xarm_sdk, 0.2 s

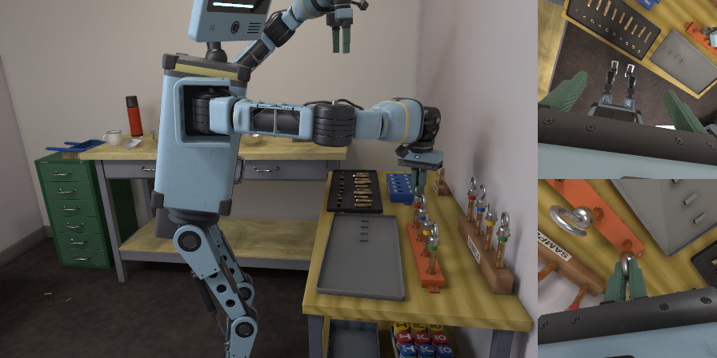R 590 -298 139, 0 0 -100, -67 74 0, 7. L 453 26 536, 1 0 -100, 0 -100 0, 110. Base. Camera 71 -1334 558, 8 95 -31, 99 -10 -6
right.set_servo_cartesian([589.8, -298.4, 139.4, -179.8, -0.2, -138.0])
right.set_gripper_position(53)
left.set_servo_cartesian([453.0, 26.4, 536.3, -179.9, -0.5, 0.0])
left.set_gripper_position(850)
base.move(0.0, 0.0, 0.0)

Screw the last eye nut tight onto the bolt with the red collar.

right.set_servo_cartesian([589.8, -298.6, 138.4, -179.8, -0.2, -138.5])
right.set_gripper_position(0)
left.set_servo_cartesian([453.3, 26.3, 536.3, -179.9, -0.5, 0.0])
base.move(-0.1, 0.1, 0.0)
